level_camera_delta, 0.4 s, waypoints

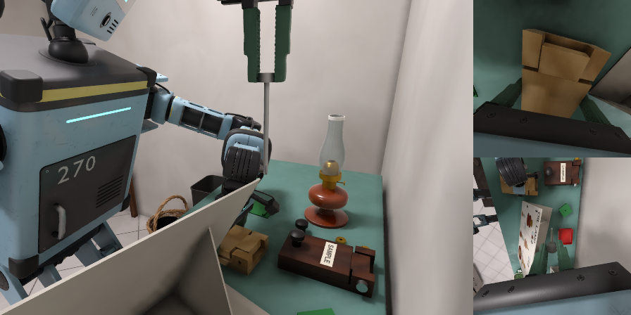R 34 8 313, 1 100 -1, 96 -1 -26, 18. L -27 402 545, -17 98 12, -53 1 -85, 100. Base. Camera 1283, 0 33 94, 100 1 0

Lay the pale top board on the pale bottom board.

R500500500500500500482 L500500500500500500510
